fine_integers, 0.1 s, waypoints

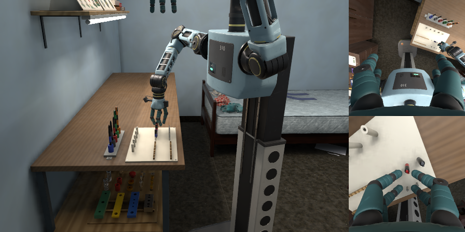R 261 -367 61, 0 0 -100, -71 -70 0, 17, tips 19 -17 131, 19 17 131, -19 17 131, -19 -17 131. L 348 17 620, 0 0 -100, 0 -100 0, 112, tips 19 66 131, 19 -66 131, -19 -66 131, -19 66 131. Base. Camera 635 983 614, -30 -89 -35, -95 32 0
26102,-36699,6128,28991,-12083,-12,1730,1865,-1665,13123,1857,1686,13082,-1857,1681,13113,-1857,-1673,13103,34832,1669,61969,-31398,-5,35,11170,1857,6611,13104,1857,-6607,13105,-1857,-6608,13104,-1857,6615,13101,0,0,0

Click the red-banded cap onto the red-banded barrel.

25964,-36725,4691,29079,-11848,-18,1757,1865,-1660,13126,1857,1702,13156,-1857,1732,13083,-1857,-1706,13075,34860,1708,61955,-31411,-12,12,11170,1857,6611,13104,1857,-6607,13105,-1857,-6608,13104,-1857,6615,13101,30,-67,7
